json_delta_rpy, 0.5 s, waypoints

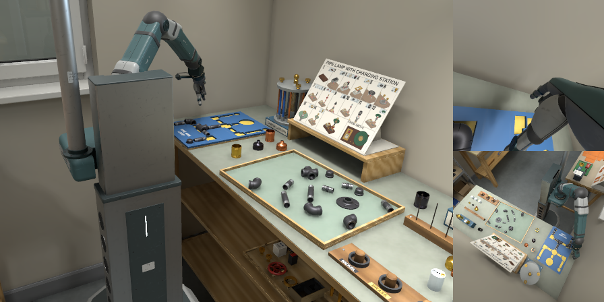R 455 -517 112, -18 -11 -98, 80 -59 -8, 70, tips 15 -11 123, 15 104 124, 7 43 74. Base. Camera -1318 376 743, 79 -46 -41, -49 -87 3

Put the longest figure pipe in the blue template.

{"arm": {"position": {"x": 6.0, "y": -3.7, "z": -24.0}, "rotation": {"roll": -0.5, "pitch": -5.6, "yaw": -5.8}, "thumb": {"thumb_x": -0.1, "thumb_y": -0.6, "thumb_z": -0.1}, "index": {"index_x": 0.0, "index_y": -0.7, "index_z": 0.2}, "middle": {"middle_x": 0.0, "middle_y": 0.1, "middle_z": -0.3}}, "base": {"forward": -0.1, "left": 0.0, "turn_left": 0.0}}
